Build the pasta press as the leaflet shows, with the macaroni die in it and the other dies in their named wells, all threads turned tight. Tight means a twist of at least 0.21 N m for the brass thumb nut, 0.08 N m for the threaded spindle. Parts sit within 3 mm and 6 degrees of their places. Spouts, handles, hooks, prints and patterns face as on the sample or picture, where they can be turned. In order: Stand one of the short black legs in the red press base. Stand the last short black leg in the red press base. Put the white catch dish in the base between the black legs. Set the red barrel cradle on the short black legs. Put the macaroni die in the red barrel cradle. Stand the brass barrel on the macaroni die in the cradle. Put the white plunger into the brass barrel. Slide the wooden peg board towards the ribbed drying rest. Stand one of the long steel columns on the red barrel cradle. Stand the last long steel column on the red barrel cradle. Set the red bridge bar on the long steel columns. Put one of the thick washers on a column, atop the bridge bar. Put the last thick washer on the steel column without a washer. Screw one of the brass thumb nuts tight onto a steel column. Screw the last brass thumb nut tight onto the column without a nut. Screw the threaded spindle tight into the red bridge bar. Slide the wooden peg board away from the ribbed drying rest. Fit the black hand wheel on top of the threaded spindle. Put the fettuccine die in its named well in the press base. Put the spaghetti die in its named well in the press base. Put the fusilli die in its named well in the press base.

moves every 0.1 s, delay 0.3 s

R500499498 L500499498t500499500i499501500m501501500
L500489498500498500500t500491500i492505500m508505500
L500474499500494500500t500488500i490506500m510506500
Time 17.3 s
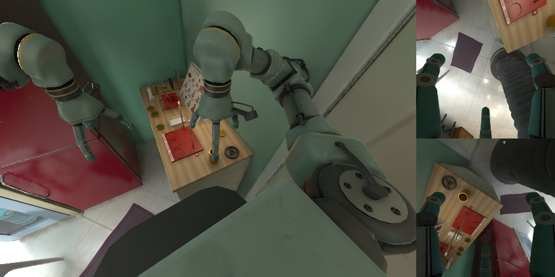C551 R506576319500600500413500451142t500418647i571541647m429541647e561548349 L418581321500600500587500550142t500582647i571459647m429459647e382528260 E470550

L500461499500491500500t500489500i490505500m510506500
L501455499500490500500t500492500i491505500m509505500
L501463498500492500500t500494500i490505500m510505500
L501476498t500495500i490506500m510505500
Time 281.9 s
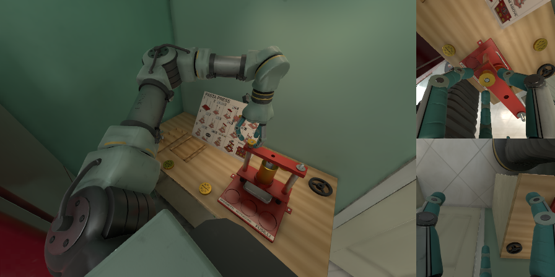C540 R618597244500600500459500591142t500418647i571541647m429541647e633557178 L540576345501600500571500571048t500532646i528484647m472484647e469519351 E544539

L437509530499434500500
L436510530499432501500
L436510530500432501500
L436511529500432501500
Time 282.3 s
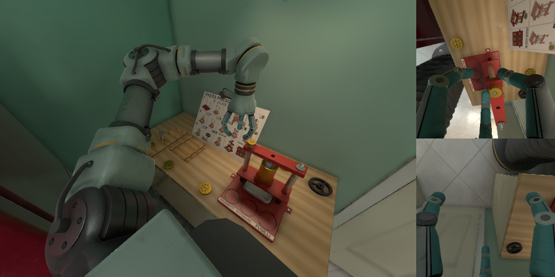C540 R618597244500600500459500591142t500418647i571541647m429541647e633557178 L526574352501600500526500597048t500532646i528484647m472484647e455521352 E544539

L436511529500432501500
L436511529500431501500
L436510530500431501500
L437511529500432501500
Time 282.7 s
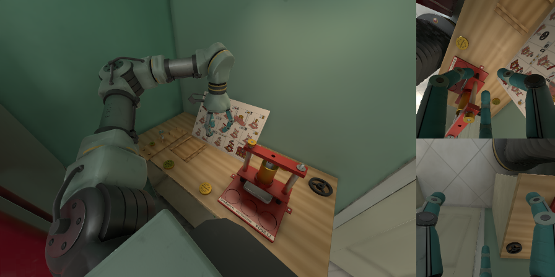C540 R618597244500600500459500591142t500418647i571541647m429541647e633557178 L506577362501600500454501589048t500532646i528484647m472484647e437529350 E544539

L439511528500432501500
L441513527500434501500
L442516527500438501500
L440521528501452501500
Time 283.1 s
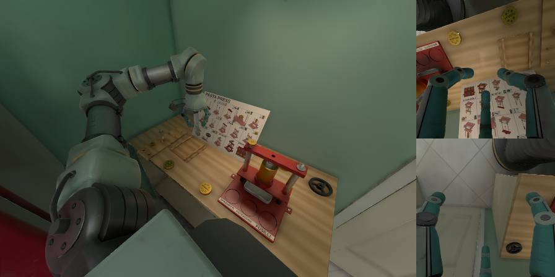C540 R618597244500600500459500591142t500418647i571541647m429541647e634557178 L486581372501600500406501533048t500532646i528484647m472484647e422537346 E544539

L436528529501470501500
L433536530
L432542530
L433546530500499500500
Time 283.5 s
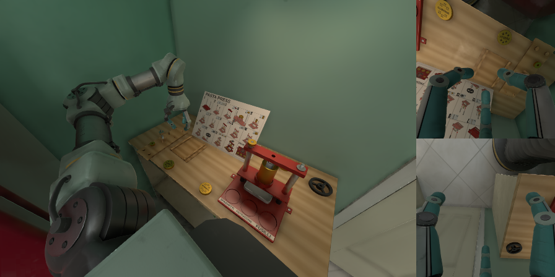C540 R618597244500600500459500591142t500418647i571541647m429541647e634557178 L468586381500600499406500466048t500532646i528484647m472484647e412544341 E544539

L434547530
L435547530
L435548530
L437548529
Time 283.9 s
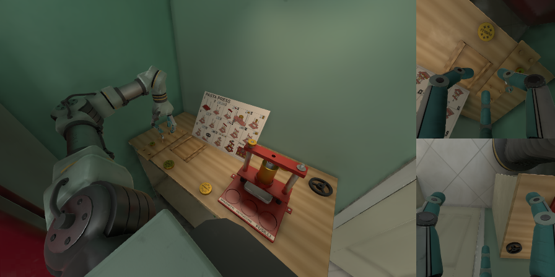C540 R618597244500600500459500591142t500418647i571541647m429541647e634557178 L447599391500600499411500455048t500532646i528484647m472484647e405550335 E544539

L440548527
L452546522
L468543514e518503515
L484532507e513503511
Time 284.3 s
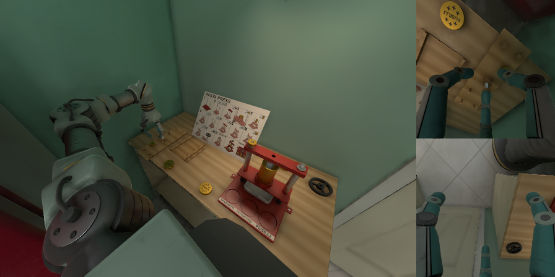C540 R618597244500600500459500591142t500418647i571541647m429541647e634557178 L426615401500600499411500455048t500532646i528484647m472484647e404552335 E544539

L494518502e508501506
L498507499
hold
hold
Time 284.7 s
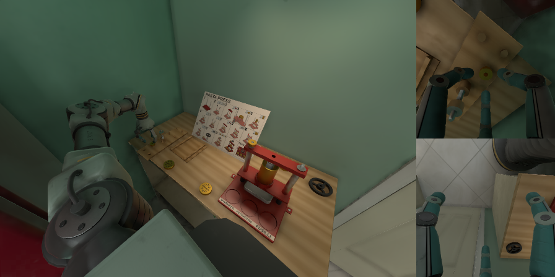C540 R618597244500600500459500591142t500418647i571541647m429541647e634557178 L414630407500600499411500455048t500532646i528484647m472484647e409553339 E544539

hold
hold
hold
hold
L502497498
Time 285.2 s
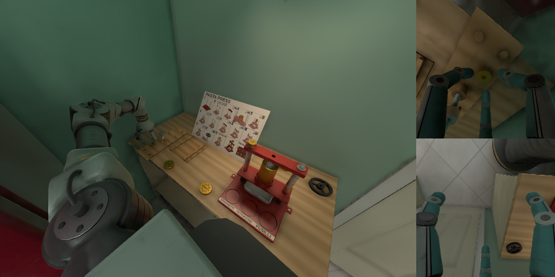C540 R618597244500600500459500591142t500418647i571541647m429541647e634557178 L414632407500600500411500455048t500532646i528484647m472484647e410553339 E544539

hold
hold
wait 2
L501500501t500498500i497502499m504502499
L502503503501501500500t500492498i490506497m511506497
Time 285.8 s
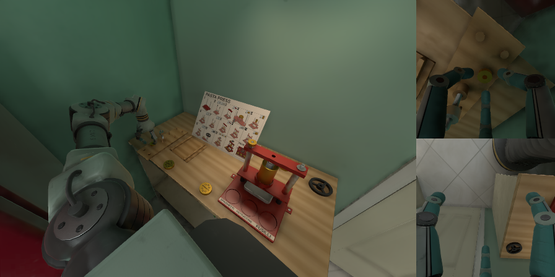C540 R618597244500600500459500591142t500418647i571541647m429541647e634557178 L414632407500600500411500455048t500532646i528484647m472484647e410553339 E544539

L503508503t500497500i496502499m505502499
L502512501t500491497i489506496m511506496
L500514499t500503501i504498501m495497501
L500514499i505497502
L500510499i507496503
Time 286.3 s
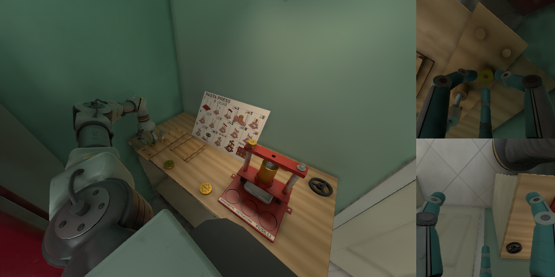C540 R618597244500600500459500591142t500418647i571541647m429541647e634557178 L415633408500600500410500456035t500527646i522488645m479488645e411553340 E544539

hold
L500501498
hold
hold
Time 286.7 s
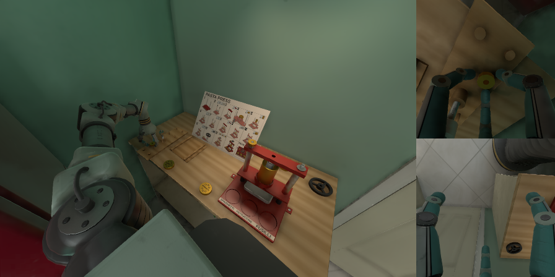C540 R618597244500600500459500591142t500418647i571541647m429541647e634557178 L415638408500600500410500456042t500529646i525486646m475485646e413555341 E544539

hold
Lt500496500i496502500m502502501
L500498499t500490500i495503500m509505501
Lt500493500
Lt500495500i495503500m505503500
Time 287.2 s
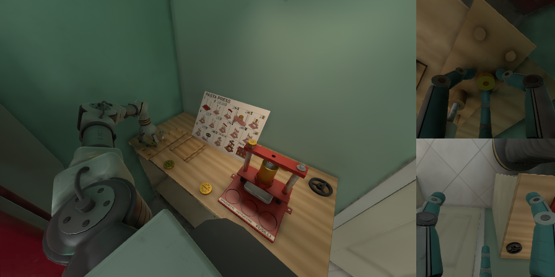C540 R618597244500600500459500591142t500418647i571541647m429541647e634557178 L415639408500600500410500456043t500529646i525485647m474485646e413555341 E544539

Lt500501500i495503500
Lt500495498i494503497m507504496
Lt500491496i491505495m511507494
Lt500489496i490506495m513508494
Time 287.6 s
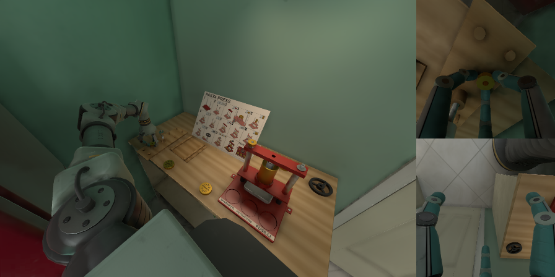C540 R618597244500600500459500591142t500418647i571541647m429541647e634557178 L415639408500600500410500456029t500522647i521488647m481489647e413555341 E544539

L500495498t500489495i489507494m513508493
L501482498t500488495i488508494m514509493
L504466497
L515448491500503500500t500488495i487508493m514510492
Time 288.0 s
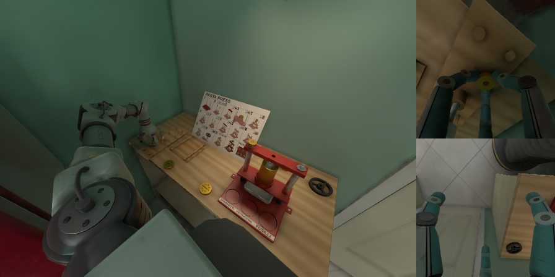C540 R618597244500600500459500591142t500418647i571541647m429541647e634557178 L415639408500600500410500456026t500521646i518489646m482489646e413555341 E544539

L528437483500506500500t500487494i486509492m515511491
L539431476500509500500t500485493i484510491m517512490
L545430473500511500500t500483492i482511490m519513489
L548430472500511501500
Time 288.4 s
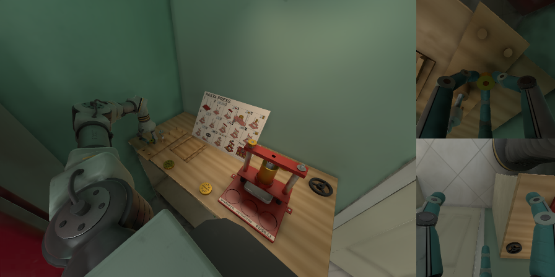C540 R618597244500600500459500591142t500418647i571541647m429541647e634557178 L416631407500600500410500456025t500521646i518490646m483489646e410553339 E544539

L549430471500511501500
L550431470500511500500
L551431470500512500500
L551431470499512500500
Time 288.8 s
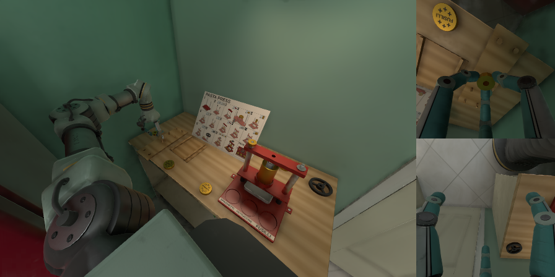C540 R618597244500600500459500591142t500418647i571541647m429541647e634557178 L429610400500600500406500466024t500521646i518490645m483490646e404551334 E544539

L552432469499512500500i483511490m518514489
L555437467499512500500e525469516
L559443465499513500500e526465515
L564453462499513500500e529464515
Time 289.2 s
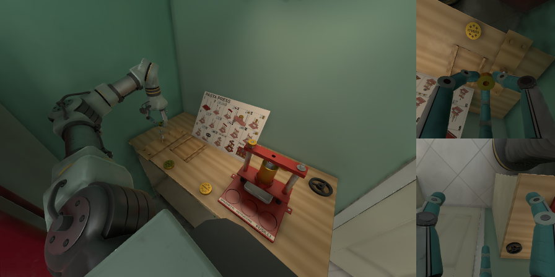C540 R618597244500600500459500591142t500418647i571541647m429541647e634557178 L445588391500600501402500478024t500521646i518490645m483490646e405548335 E544539

L568464459499512500500e533468516
L572478456500512500500
L574488455500511500500
L576495455499511500500
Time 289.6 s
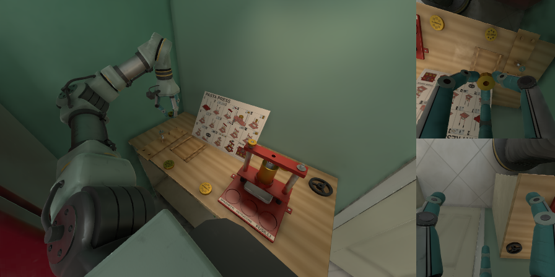C540 R618597244500600500459500591142t500418647i571541647m429541647e634557178 L463570381500600500400500492024t500521646i518490645m483490646e413538340 E544539

L577498455499511499500
L577499454499512499500
L577500454499512499500
L577500454499513499500i484512491m517514490
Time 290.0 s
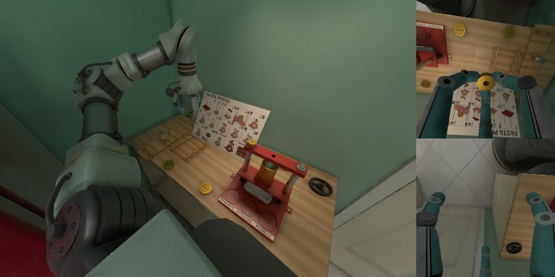C540 R618597244500600500459500591142t500418647i571541647m429541647e634557178 L486564368499600501400499504024t500521646i517490645m483490646e425531346 E544539

L577501454499513499500
L577501455499512499500
L576502455500511499500
L576503455500511499500
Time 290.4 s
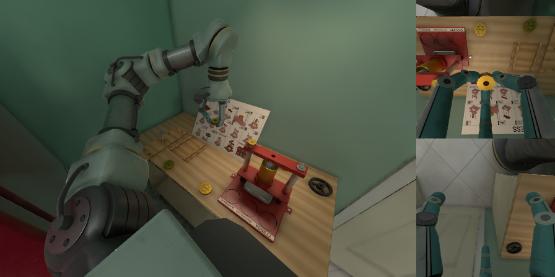C540 R618597244500600500459500591142t500418647i571541647m429541647e633557178 L511565354499600500402499517024t500521646i518490645m483490646e445528352 E544539

L576504455500511499500
L576504455499511499500
L575504455500511499500
L574505456500512499500t500482491i485512491m517515489
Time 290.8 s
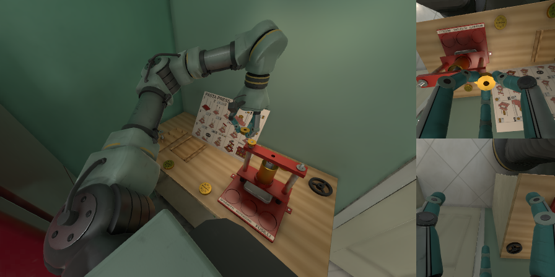C540 R618597244500600500459500591142t500418647i571541647m429541647e633557178 L535565340499600500405499530024t500521646i518490645m483490646e470526354 E544539

L570506458500512499500
L554514467500509499500
L534521478
L516519490
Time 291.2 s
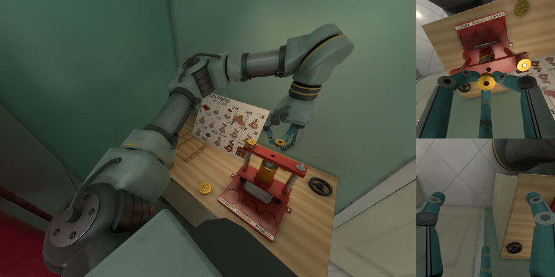C540 R618597244500600500459500591142t500418647i571541647m429541647e633557178 L560567326499600500409499542024t500521646i518490645m483490646e495525348 E544539

hold
hold
hold
hold
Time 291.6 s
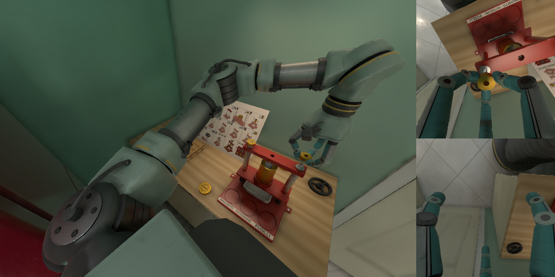C540 R617597244500600500459500591142t500418647i571541647m429541647e633557179 L574573318499600500413499549024t500521646i518490645m483491646e509528342 E544539

hold
hold
L497499500
L496500501
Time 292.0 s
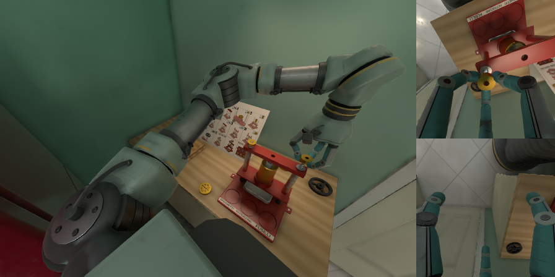C540 R618597244500600500459500591142t500418647i571541647m429541647e633557178 L575574318500600500413500549024t500521646i518490645m483491646e510529342 E544539

L496500501
hold
hold
Li486513492
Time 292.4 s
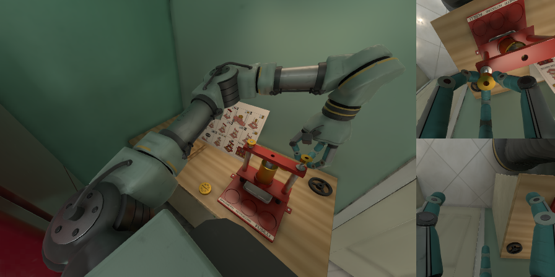C540 R618597244500600500459500591142t500418647i571541647m429541647e633557178 L574574318500600500413500549024t500521646i518490645m483491646e510529342 E544539

hold
hold
hold
L498501499500500501500
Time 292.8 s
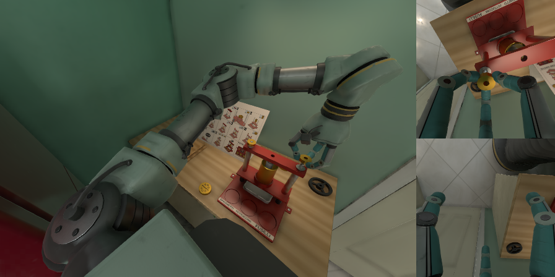C540 R618597244500600500459500591142t500418647i571541647m429541647e633557178 L574574318500600500413500549024t500521646i518491645m483491646e509529342 E544539

L498503499501500502500
L499505498
L499505499
L499505499
L498506499
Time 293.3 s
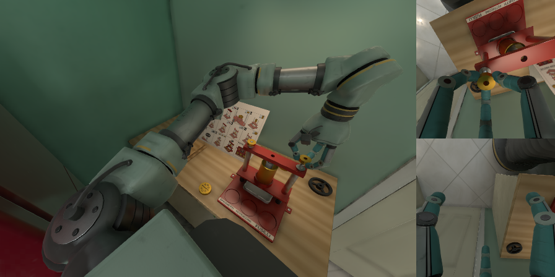C540 R618597244500600500459500591142t500418647i571541647m429541647e633557178 L574575318499600500413499549025t500521646i518491646m483491646e510529342 E544539

L498506500m516515490
L498506500
L498505500
L498505500
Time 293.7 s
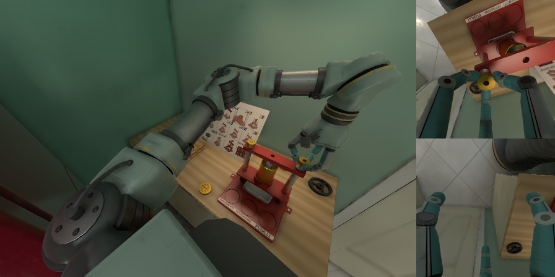C540 R618597244500600500459500591142t500418647i571541647m429541647e633557178 L574577318498600501413498549024t500521646i518491646m483491646e510530342 E544539

hold
hold
hold
L498500500500513500500
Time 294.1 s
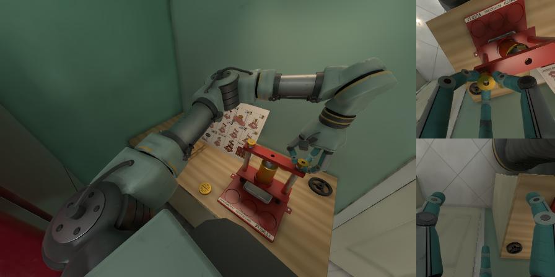C540 R618597244500600500459500591142t500418647i571541647m429541647e633557178 L574579318498600501413498549025t500521646i518491646m483491646e510532343 E544539

L498500499500528500500
L497500499500546500500
L497500500500558500500
L497500500500566500500
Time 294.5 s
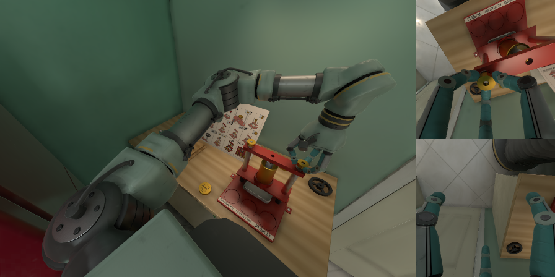C540 R617597244500600500459500591142t500418647i571541647m429541647e633557178 L574579318498600501414498551025t500521646i518490646m482491646e510532343 E544539

L497500500500569500500
L497500500500571500500
L497500501500571500500
L497500501500571500500
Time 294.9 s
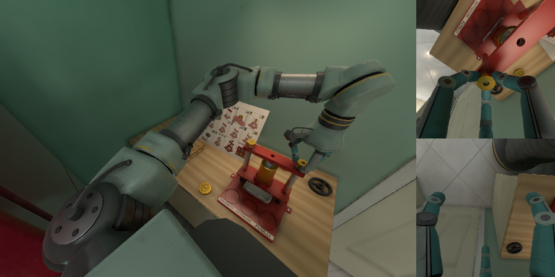C540 R618597244500600500459500591142t500418647i571541647m429541647e633557178 L574579318499600502454498589024t500521646i517490646m482491646e509529342 E544539

L497500501500571500500
L498500501500572500500t500481490i487513492
L498500501500572500500
L498500501500572500500
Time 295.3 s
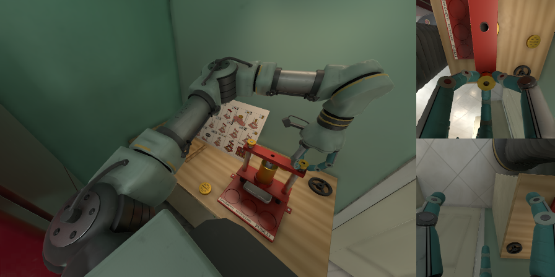C540 R618597244500600500459500591142t500418647i571541647m429541647e633557179 L574579318501600502529498596024t500521646i517490646m482491646e508525342 E544539

L498500501500571500500
L499500501500571500500
L499500501500571500500
L499500501500572499500
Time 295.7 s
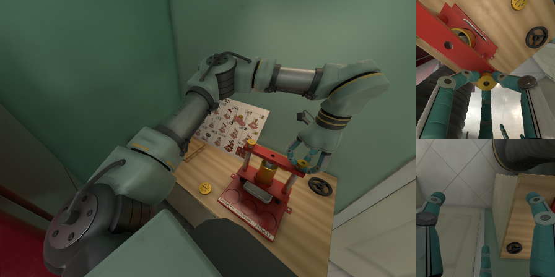C540 R618597244500600500459500591142t500418647i571541647m429541647e633557179 L574580318502600501588498548024t500521646i517490646m482491646e507522342 E544539

L499500501500572499500
L499500501500572499500
L499500500500571500500i488513492
L499500500500571500500
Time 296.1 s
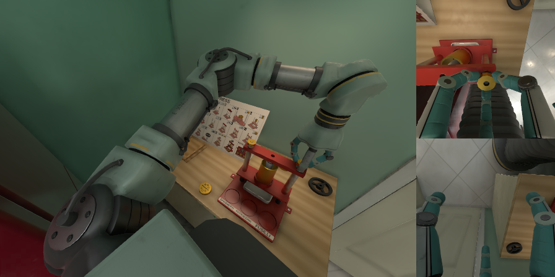C540 R618597244500600500459500591142t500418647i571541647m429541647e633557179 L574580318502600499596498473024t500521646i517490646m482491646e506520341 E544539

L499500500500571500500
L499500500500572500500
L499500499500572499500
L499500499500572499500
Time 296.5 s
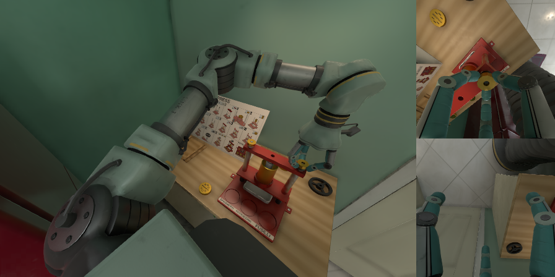C540 R618597244500600500459500591142t500418647i571541647m429541647e633557178 L574580318501600498549498413025t500521646i518491646m482491646e506518341 E544539

L499500499500572500500
L499500499500571500500
L499500499500568500500
L498500499500550500500
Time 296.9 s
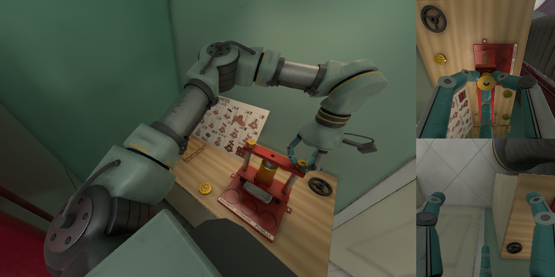C540 R618597244500600500459500591142t500418647i571541647m429541647e633557178 L574580318500600498474498404025t500521646i518491646m482491646e506516339 E544539

L498500499500529500500
hold
hold
hold
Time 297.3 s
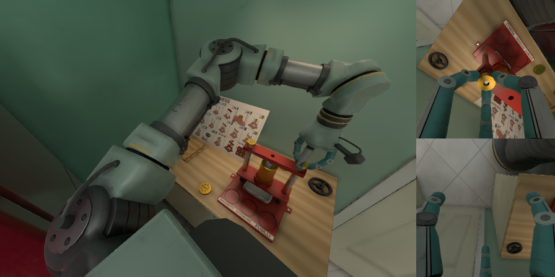C540 R618597244500600500459500591142t500418647i571541647m429541647e633557178 L574580318498600499416498445025t500521646i518491646m482491646e507515338 E544539

hold
L498499500
hold
Li488514492m516514490
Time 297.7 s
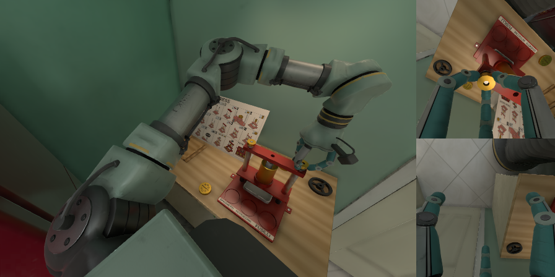C540 R618597244500600500459500591142t500418647i571541647m429541647e633557178 L574580318498600499411498455025t500521646i518491646m482491646e507515338 E544539

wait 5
Lt500482491i488511493m515512491
L498499499500499500500t500491496i494506497m507507496
L498500499500496500500t500501500i500501500m500501500
L498500499500486500500t500502500i501500500m498500500
L498500499500473499500t500503500i502499500m497499500
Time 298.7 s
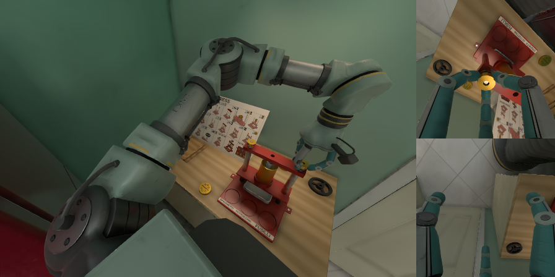C540 R618597244500600500459500591142t500418647i571541647m429541647e633557178 L574580318498600499411498454025t500521646i518491646m483491646e507515338 E544539

L497500499500456499500t500503500i503498500m497499500
L497499500501443499500
L497499500501434500500t500500499
L498499500501430500500t500501500i501499500m498499500
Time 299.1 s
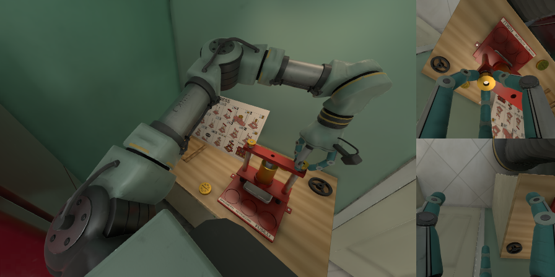C540 R618597244500600500459500591142t500418647i571541647m429541647e633557178 L574580318498600499417498444029t500523646i520490646m480489647e507515338 E544539

L498499499501428500500i501499500m498498500
L498499499501428500500i501498500
L498498499501428500500t500501501
L499499500501427500500
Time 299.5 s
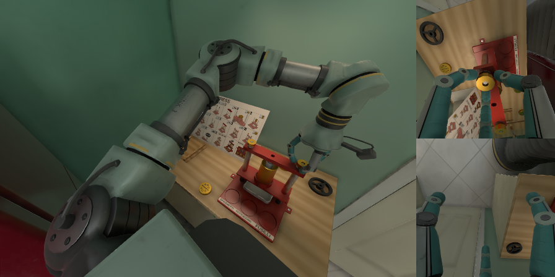C540 R618597244500600500459500591142t500418647i571541647m429541647e633557178 L574580318499600499469499405034t500525645i522488646m479488647e507516339 E544539

L499499500500427500500
L499499500500427500500
L498499500500428500500
L498498500500428500500
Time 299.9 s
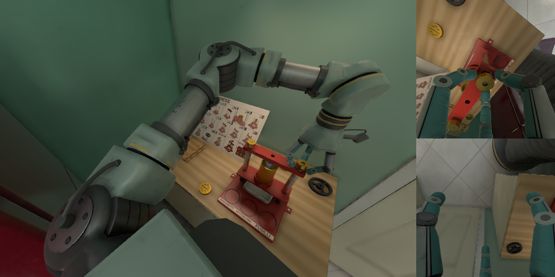C540 R618597244500600500459500591142t500418647i571541647m429541647e633557178 L574580318500600500546500411037t500527646i523487646m477487647e507517339 E544539

L498499500500427500500
L498499500500427500500
L498499500501427500500
L498499499500428500500e503511503
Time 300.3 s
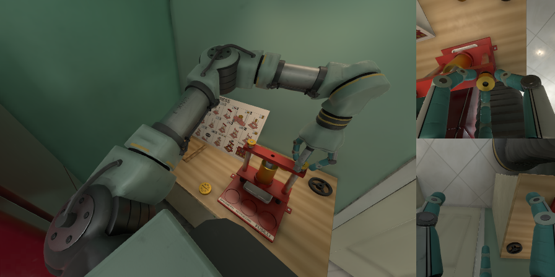C540 R618597244500600500459500591142t500418647i571541647m429541647e633557178 L574580318500600499595500470037t500527647i523487646m477487647e507518340 E544539

L499499499500428500500
L499499500500427500500
L499499500500427500500
L498498500500427500500
